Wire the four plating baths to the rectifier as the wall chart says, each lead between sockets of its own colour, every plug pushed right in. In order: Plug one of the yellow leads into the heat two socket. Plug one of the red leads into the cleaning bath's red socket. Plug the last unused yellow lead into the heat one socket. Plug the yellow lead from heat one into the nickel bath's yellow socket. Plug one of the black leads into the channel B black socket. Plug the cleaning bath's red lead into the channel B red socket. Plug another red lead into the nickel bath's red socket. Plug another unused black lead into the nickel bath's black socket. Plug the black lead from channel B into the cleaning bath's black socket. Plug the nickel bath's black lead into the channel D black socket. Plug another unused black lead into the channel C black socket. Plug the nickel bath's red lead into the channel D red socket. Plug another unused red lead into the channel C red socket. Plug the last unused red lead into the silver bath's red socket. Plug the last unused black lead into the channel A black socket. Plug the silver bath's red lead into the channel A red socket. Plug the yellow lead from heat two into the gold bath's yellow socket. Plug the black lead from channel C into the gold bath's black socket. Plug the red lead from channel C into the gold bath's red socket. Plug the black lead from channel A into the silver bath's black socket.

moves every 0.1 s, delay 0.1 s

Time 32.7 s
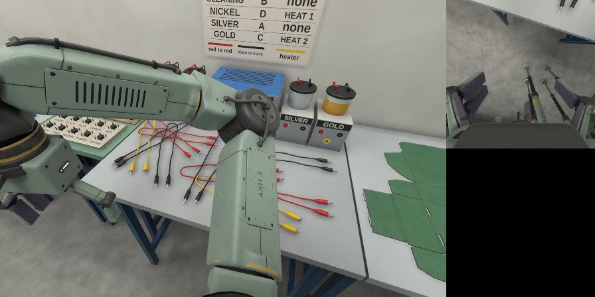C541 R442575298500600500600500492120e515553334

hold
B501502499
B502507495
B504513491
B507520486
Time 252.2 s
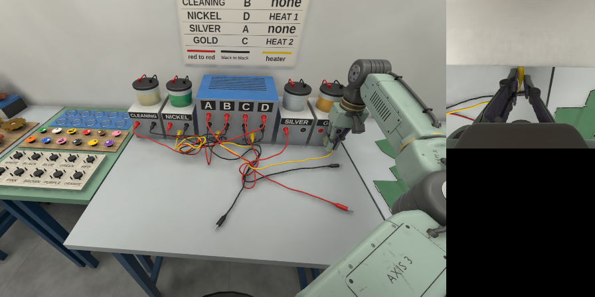C541 R595609381500600505600500493011e582563290

hold
R501500504500499499500
R501500508
R501500510
R501500509500499500500
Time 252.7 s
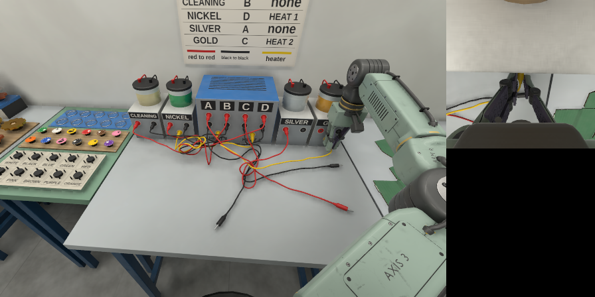C541 R595610383501600505600500493011e581563292

R501500508
R501500509
R501500509
R501500510
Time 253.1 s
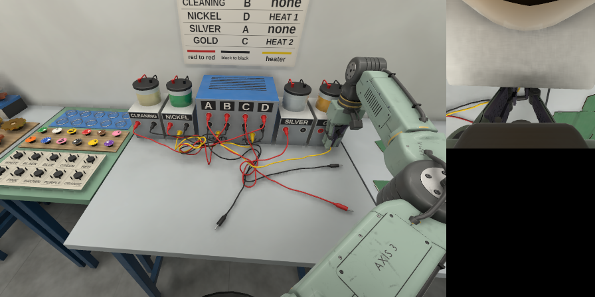C541 R595609386500600503600500495011e578563296

hold
hold
R501500503
R500500500
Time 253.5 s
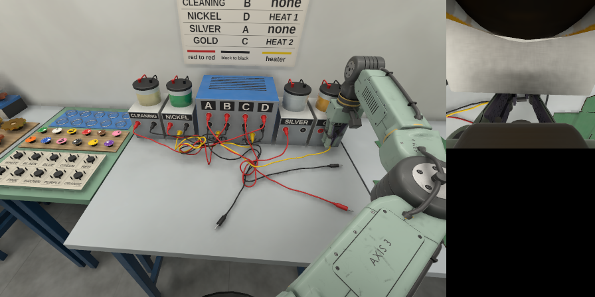C541 R595609387500600503600500494011e577563298

hold
R500500500
hold
hold
R500500500500500500510
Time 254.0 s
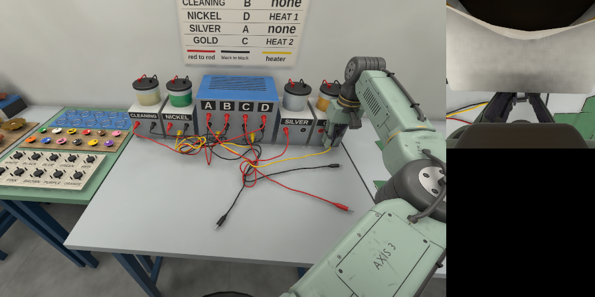C541 R595609386501600504600500494011e578564296

R500500500500500500508
hold
hold
hold
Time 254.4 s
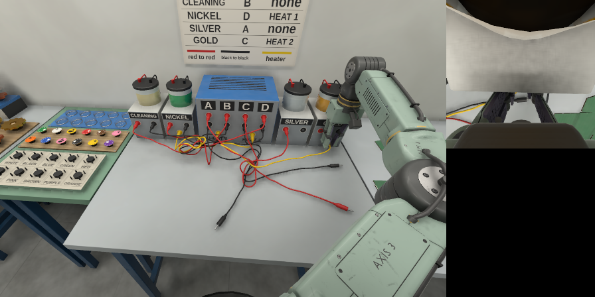C541 R595609386501600504600500494019e578564296

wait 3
R500485500
R500472496500501500500e498484499
R497466481500505500500e507480482
R491475464499509500529e517484463
